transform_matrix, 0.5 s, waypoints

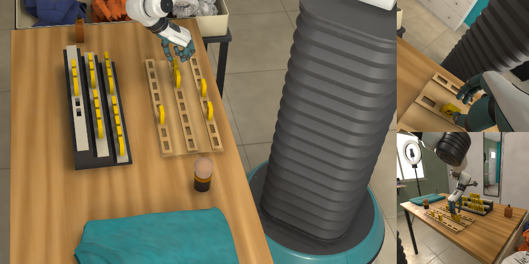R 190 -468 82, 0 0 -100, -63 78 0, 21, tips 15 29 124, 24 65 125, 6 65 125, -10 40 66, -21 39 59. Base. Camera 1541 267 1322, -64 -30 -71, -48 87 6
matrix: -0.778 -0.628 0.001 0.190 -0.628 0.778 0.001 -0.468 -0.002 0.000 -1.000 0.082; gripper: 0.021; thumb: 0.015 0.029 0.124; index: 0.024 0.065 0.125; middle: 0.006 0.065 0.125; ring: -0.010 0.040 0.066; little: -0.021 0.039 0.059
base: 0.000 0.000 0.000

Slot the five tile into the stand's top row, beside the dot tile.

matrix: -0.778 -0.628 0.004 0.190 -0.628 0.778 -0.006 -0.469 0.001 -0.007 -1.000 0.058; gripper: 0.007; thumb: 0.015 0.037 0.125; index: 0.024 0.058 0.125; middle: 0.006 0.056 0.125; ring: -0.010 0.040 0.065
